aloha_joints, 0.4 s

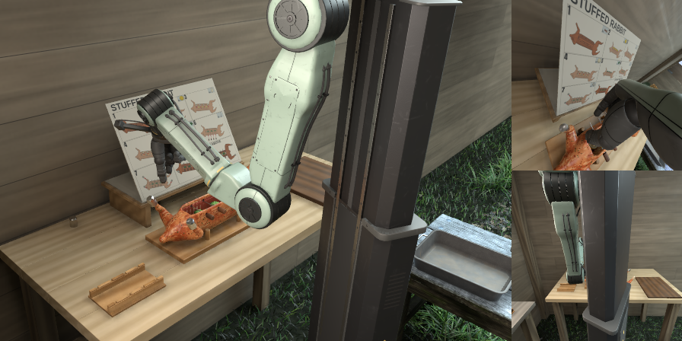R joints 56 5 116 -33 -101 52, 250 -434 207, 0 0 -100, -50 -86 0, 20, tips 19 29 149, 20 83 150, 8 53 90, -14 49 79. Torso joints 831. Base. Camera 522 822 839, -36 -83 -44, -93 38 4
[0.982, 0.083, 2.031, -0.578, -1.760, 0.903, 0.17, 0.019, 0.029, 0.149, 0.020, 0.083, 0.150, 0.008, 0.053, 0.090, -0.014, 0.049, 0.079, 0.831, 0.000, 0.000, 0.000]

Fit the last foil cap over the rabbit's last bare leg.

[0.980, 0.082, 2.031, -0.580, -1.759, 0.904, 0.18, 0.020, 0.029, 0.149, 0.020, 0.084, 0.150, 0.008, 0.053, 0.090, -0.014, 0.049, 0.080, 0.831, 0.024, -0.001, -0.086]
